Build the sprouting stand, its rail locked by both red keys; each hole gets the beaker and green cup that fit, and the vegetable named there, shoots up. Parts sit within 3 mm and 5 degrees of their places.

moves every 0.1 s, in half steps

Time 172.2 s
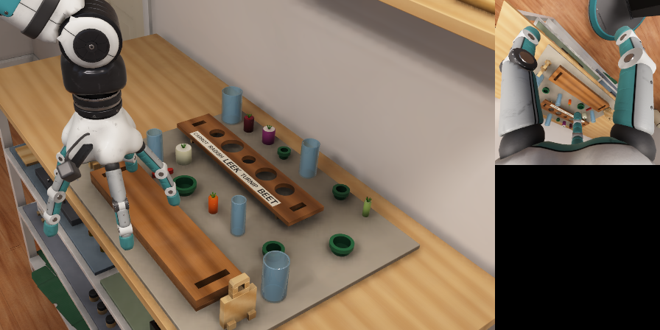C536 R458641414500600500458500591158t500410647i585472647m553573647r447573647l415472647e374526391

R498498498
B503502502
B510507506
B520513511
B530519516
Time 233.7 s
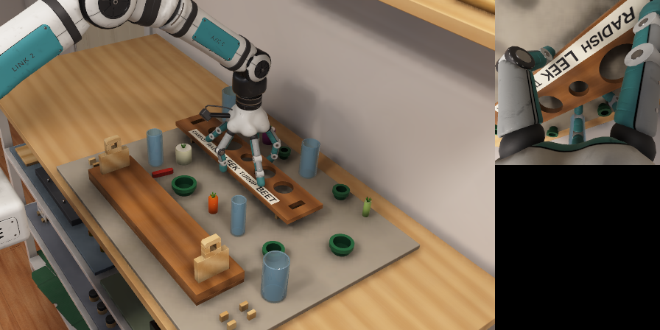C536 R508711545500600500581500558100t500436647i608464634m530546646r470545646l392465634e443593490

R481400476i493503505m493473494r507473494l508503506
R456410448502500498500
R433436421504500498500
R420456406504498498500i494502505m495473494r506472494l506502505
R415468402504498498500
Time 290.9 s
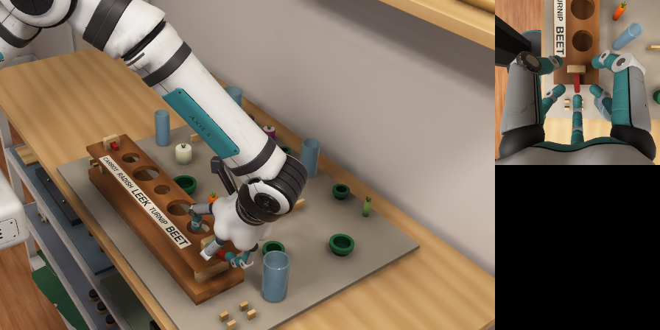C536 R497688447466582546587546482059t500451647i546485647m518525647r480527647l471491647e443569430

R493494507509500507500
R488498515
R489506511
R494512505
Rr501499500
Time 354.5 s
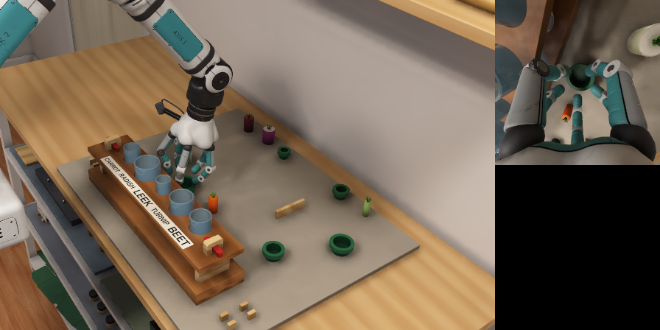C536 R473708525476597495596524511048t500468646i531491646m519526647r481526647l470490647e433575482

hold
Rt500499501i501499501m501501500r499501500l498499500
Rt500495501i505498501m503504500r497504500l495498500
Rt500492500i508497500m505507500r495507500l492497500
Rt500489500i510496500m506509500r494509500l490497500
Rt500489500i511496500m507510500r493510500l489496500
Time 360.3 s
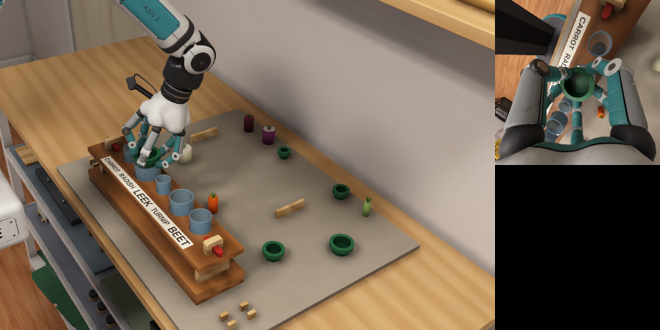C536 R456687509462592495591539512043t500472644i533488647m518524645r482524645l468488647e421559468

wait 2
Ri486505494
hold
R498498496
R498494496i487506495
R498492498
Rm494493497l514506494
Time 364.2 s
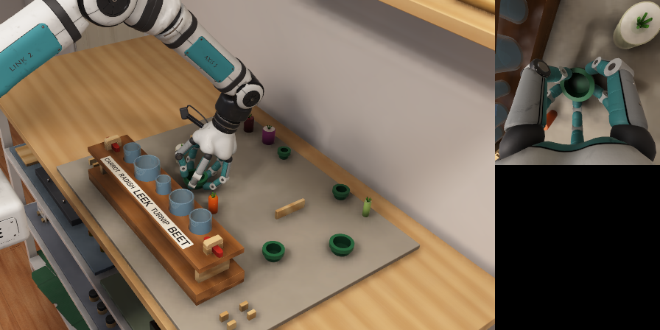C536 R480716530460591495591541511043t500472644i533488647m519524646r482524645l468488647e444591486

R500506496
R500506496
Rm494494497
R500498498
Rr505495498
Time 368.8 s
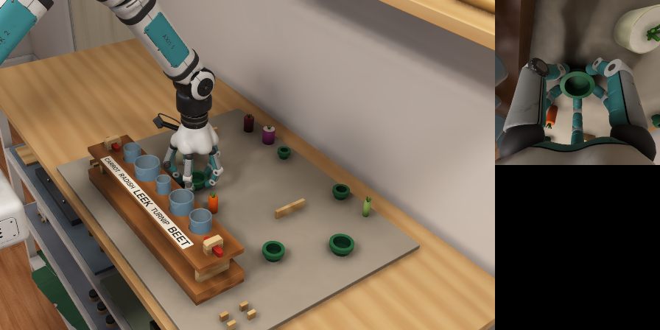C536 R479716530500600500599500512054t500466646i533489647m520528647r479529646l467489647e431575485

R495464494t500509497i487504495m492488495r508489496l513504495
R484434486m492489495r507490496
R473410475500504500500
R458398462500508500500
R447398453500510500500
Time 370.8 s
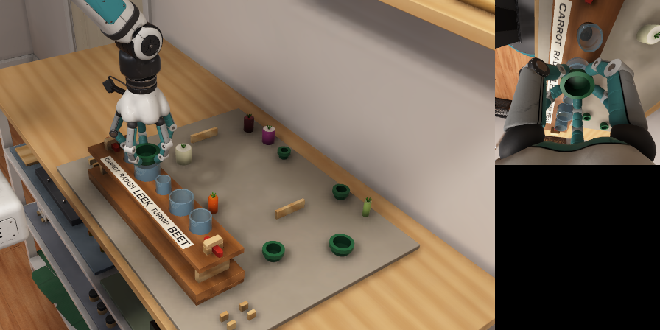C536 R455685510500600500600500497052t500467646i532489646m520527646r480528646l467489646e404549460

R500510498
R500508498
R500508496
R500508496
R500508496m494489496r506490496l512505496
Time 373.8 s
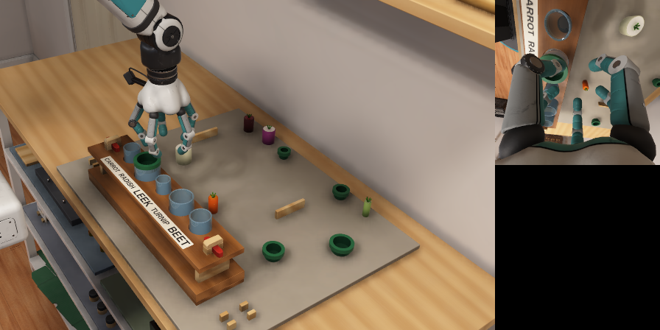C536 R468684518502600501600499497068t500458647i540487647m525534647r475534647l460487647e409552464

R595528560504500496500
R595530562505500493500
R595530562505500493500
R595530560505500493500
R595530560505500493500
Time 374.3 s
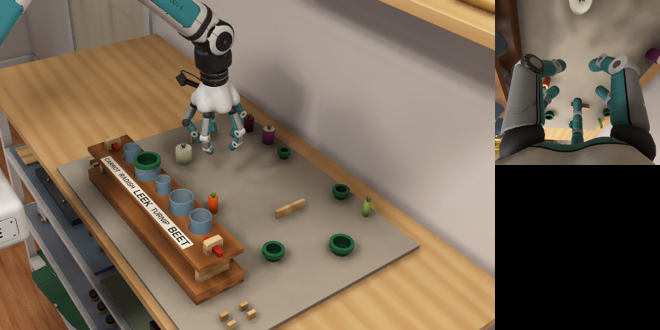C536 R494692536506600504600495497068t500458647i540487647m525534647r475534647l460487647e427567478

R597528562505500493500
R597528562505500493500
R595530562505500493500
R589528557505500493500
R582526554506500495500
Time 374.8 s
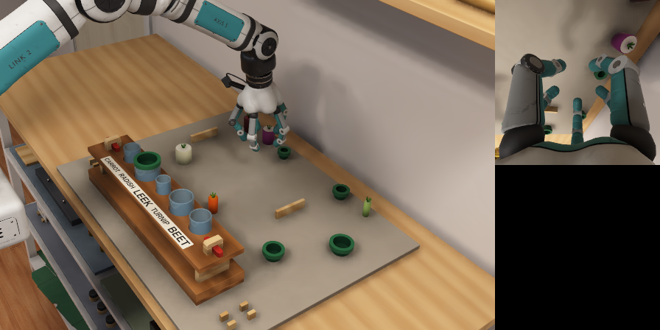C536 R520701554510599508599491496068t500458647i540487647m525534647r475534647l460487647e442591489

R574526548504500496500
R563530540504500496500
R547530529
R524528514
R506520503
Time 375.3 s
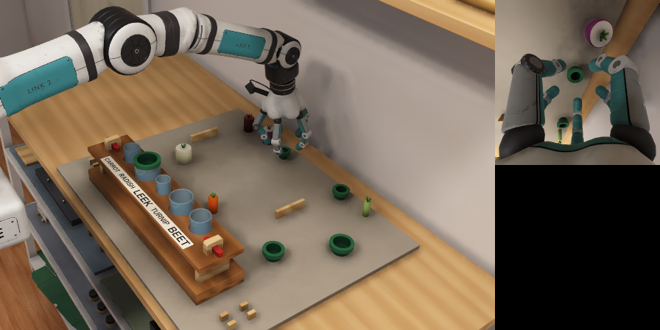C536 R532709563511599509599489496068t500458647i540487647m525534647r475534647l460487647e450617494

R500508498
hold
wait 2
Rt500503500i497501500m497497500r501498500l503501500
R500500496t500505500i495502500m496495500r503496500l505502500
R500508496l505502500
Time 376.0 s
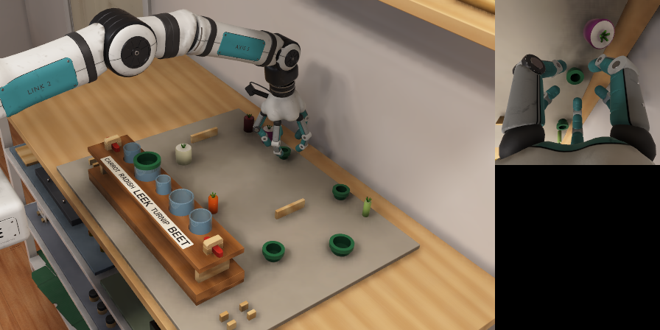C536 R532710563512599510599489496064t500460647i538487647m523532647r476533647l462487647e450618494

R500518496t500505500i495502500m496495500r503496500l505502500
R500522496502500498500t500505500i495502500m496495500r503496500l505502500
R498520496t500505500i495502500m496495500r503496500l505502500
R498514496t500505500i495502500m496495500r503496500l505502500
R500512498t500505500i495501500m496495499r503496500l506501500
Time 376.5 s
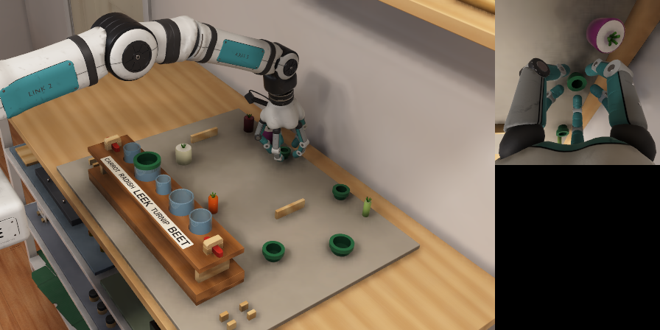C536 R533715562513599510599488496048t500468646i531490647m518525647r480527647l469490647e450620494

R500506498t500505500i495501500m496495499r503496500l506501500
Rt500505500i495501500m497495500r503496500l506501500
R498498496t500505500i495502500m497496500r503496500l506502500
Rt500505500i495502500m497496500r503496500l505502500
Rt500505500i495502500m497495500r503496500l506502500
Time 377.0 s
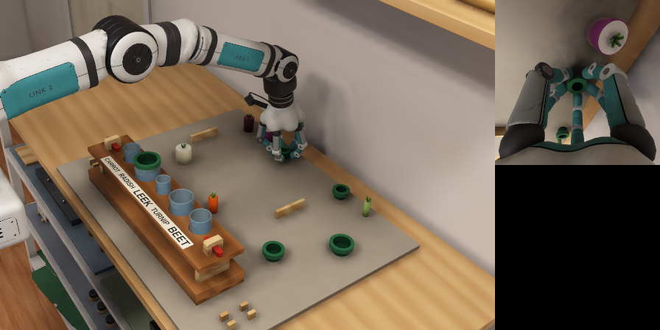C536 R533717562513599510599488496034t500475647i524492647m514519647r484522647l476492647e450621495

Rt500505500i495502500m500499500r503496500l501501499
Rt500499500i494502500r503496500
Rt500499500i499500500r503496500
R498492496t500503499i497501498m497496498r501498499l504501498
R495478492t500507498i492502496m494492496r504495497l509503497
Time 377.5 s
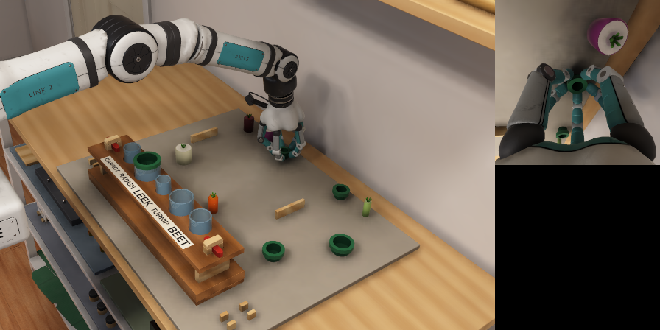C536 R533716562513599510599488496030t500476647i522493648m514519647r487518647l476492647e450620494

R486466483500502500500t500510496i487504494m491489494r507491494l513504495
R470464467500504500500t500510495i486504493m491488493r508489493l514505493
R457466456500504500500
R448466449500506500500
R441468440500508500500r508490494
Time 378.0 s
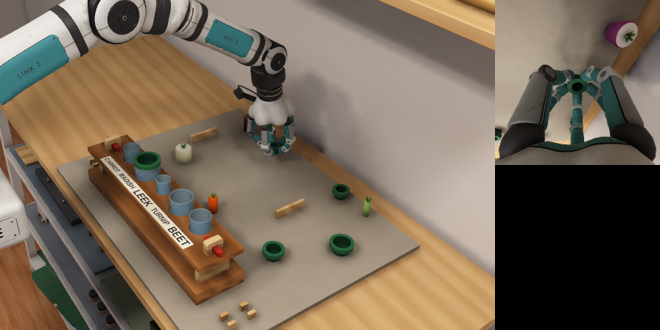C536 R524708554513599510599487492027t500478646i520494647m513517647r487517646l478493647e445598490

R434466433500508502500t500508496i488503494m492490494r507491494l512504494
R426464426498510502500t500507497i490502495m493491495r506493495l511503495
R421462420498512500500t500508496i488503494m492490494r507491495l512504494
R417460418498512500500t500509496i487503494m491489493r508491494l514504494
R417460418500512502500
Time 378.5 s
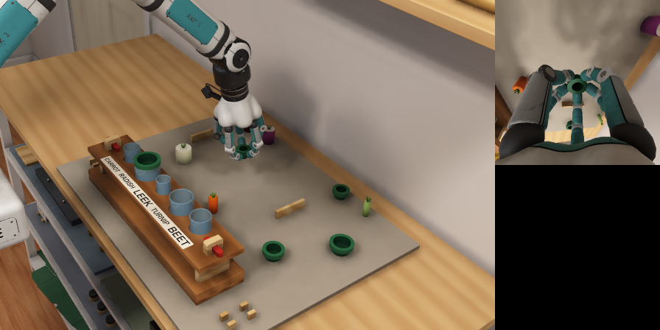C536 R504698534515599508598487483027t500478647i520494647m513517647r487517646l478493647e432572479

R419462418500512502500
R419462416498512502500l514505493
R419460416498514502500
R419460418500512502500
R419462420500510500500
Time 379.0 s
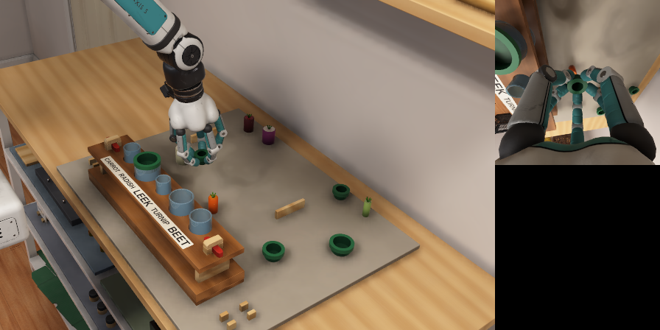C536 R482687511515599508595487471027t500478647i520494647m513517647r487517646l478493647e414554463

R421464422498510500500
R432476431498508502500
R448490445498506502500
R473508469
R491516487
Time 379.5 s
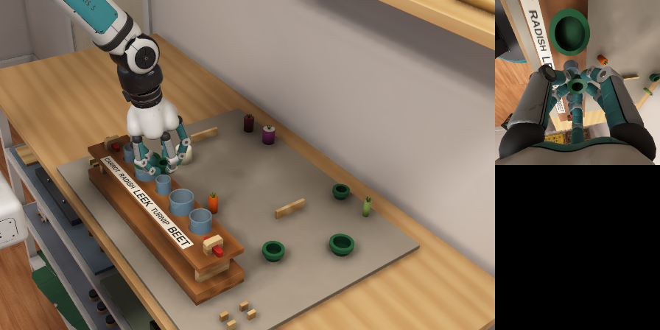C536 R466683495516599506593487465027t500478647i520494647m513517647r487517646l478493647e400547451

R500512496
R500504498
hold
hold
hold
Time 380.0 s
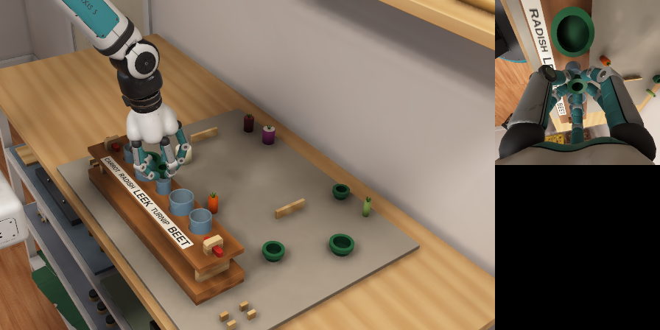C536 R466685495516599506593487466027t500478647i520494647m513517647r487517646l478493647e401547452

R500502500498500502500
R500504500497500506500
R500506500497500506500i488503494r507491495l515505492
R500506498499500506500
R498508498
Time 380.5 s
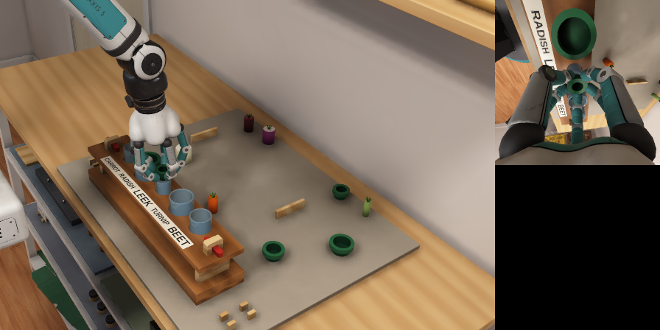C536 R466686496511599503594491466027t500478647i520494647m513517647r487517646l478493647e403548454

R500508498
R500508498t500507497i491501496m493492495r505495497l511504494
R500506498
R500508498
R500508498
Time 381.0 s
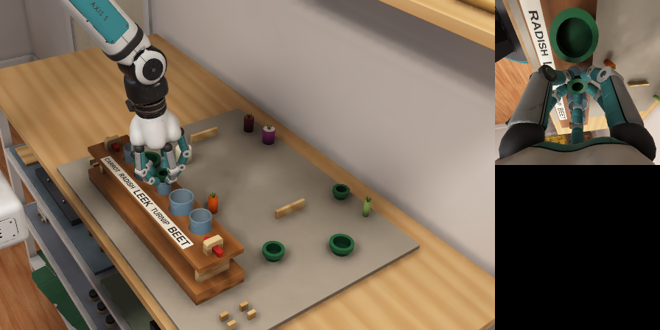C536 R466689496511599503594491466028t500478647i520494647m513518647r487518646l478494646e405549455

R500508498
R500506498
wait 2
Rt500505497i494502497m494494496r504496497l509503496
R500502496t500502499i498500499m498498499r501499499l503501499
Rt500499500i501500500m500501500r500501500l499500500
hold
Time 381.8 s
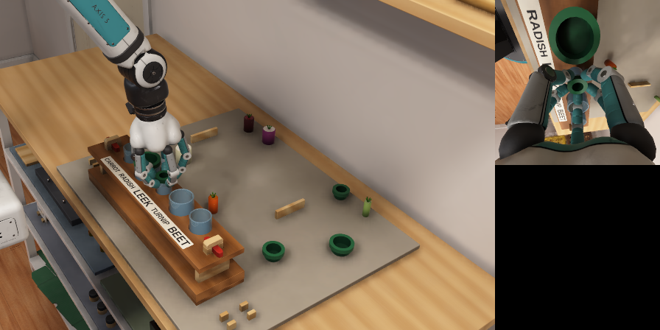C536 R466690496511599503594491466030t500477647i522494647m514519647r487519646l477493647e406549456

Rt500499500i501499500m500501500r499501500l499500500
Rt500499500m501501500l499500500
Rt500496500i503498500m502503500r498503500l497499500
Rt500492500i507497500m504506500r496505500l493497500
Rt500493500
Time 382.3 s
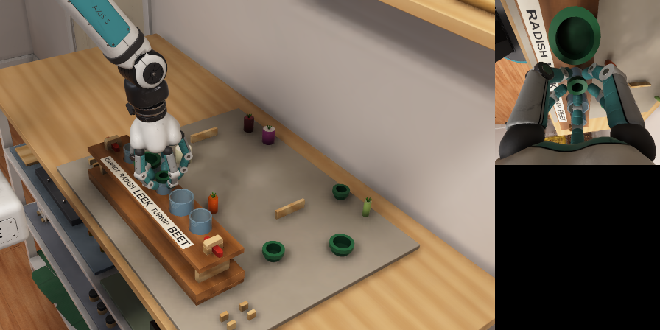C536 R466691496511599503594491466039t500472647i526492647m516522647r484522646l473492647e406549456

Rt500496500l496498500
Rt500501500i501500500m501500500r499501500l501500500
R500486498t500498500i503499499m502502499r498503500l499499500
R500470498t500494500i506498499m504505499r496505500l495498500
R519450490t500490500i509497500m505508500r494508500l491497500
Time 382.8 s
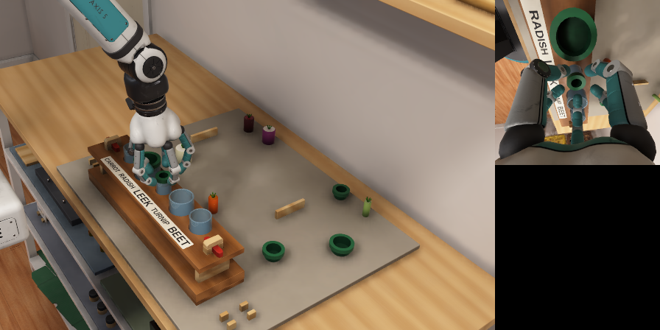C536 R466686496511599503594491466051t500466647i532490646m520527646r481527646l468490647e404548455

R544438477498500502500t500489500i511497500m506509500r493509500l490496500
R575460466498502504500
R600502455498502504500m503504500
R611530452497500506500i502499500
R613536452497500506500l499500500
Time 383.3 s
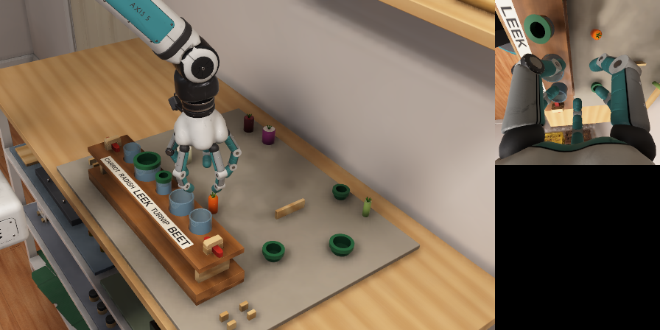C536 R490684486506600502594495465070t500457647i541487646m525534647r475535647l460486647e415552454

R611538450497500506500
R609538450499500506500
R604546453498500504500
R594562458498500502500
R567576471498500502500
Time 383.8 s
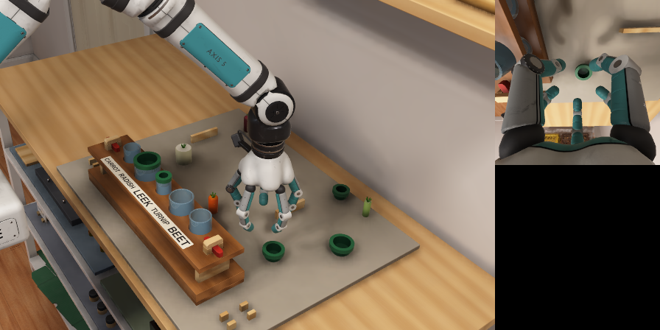C536 R519698474500600500594500465070t500457647i541487646m525535647r475535647l459487647e440568454

R533582484
R510566495
R500542500
R498520500
hold
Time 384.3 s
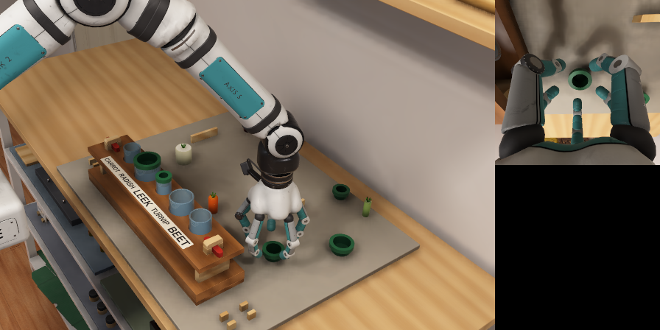C536 R521711472500600500594500465070t500457647i541487646m525535647r475535647l459487647e450578455

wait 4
R496498500
hold
hold
hold
R502506498t500503500i498501500m499498500r501498500l503501500
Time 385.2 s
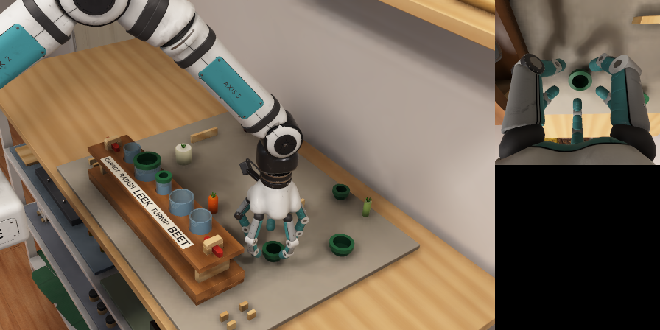C536 R521711473500600500594500465070t500457647i541487646m525535647r475535647l459487647e450578455

R506514497t500506500i496501500m497496500r503496500l505502500
R506518497
R506516497t500506500i496501500m497496500r503496500l505502500
R502512498t500506500i496501500m497496500r503496500l505502500
R500508498t500505500i496502500m497496500r503496500l505502500
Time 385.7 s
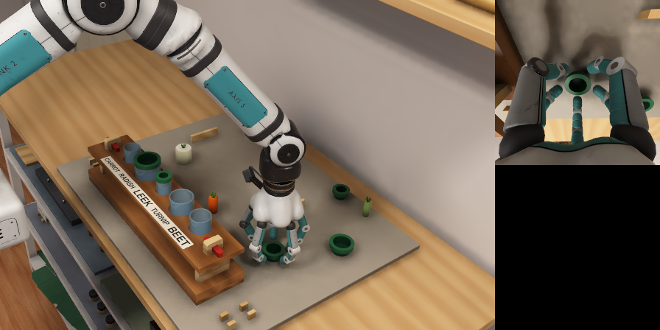C536 R523716472500600500594500465055t500466647i536488646m521529647r478530647l466489647e452581456

R498504498t500505500i496502500m497496500r503496500l505502500
R498502500t500505500i496502500m497496500r503496500l505501500
Rt500505500i496501500m497496500r503496500l505501500
Rt500505500i496501500m497496500r503496500l505501500
Rt500505500i496501500m497496500r503496500l505502500
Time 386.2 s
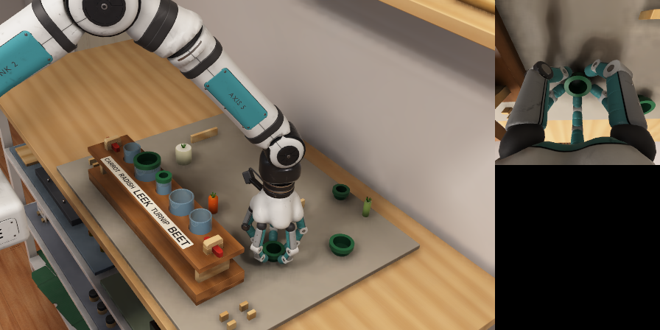C536 R523716473500600500594500465044t500472647i530490646m518525647r482525647l472491647e453582456

Rt500500499i496501500m500499500r501500500l501500500
R498496498t500500499i496501500m500500499r500500499
R498486498i496501500r500500499l500500499
R494470499i498501500
R477446496t500504498i496501498m496494498r504495498l507502497
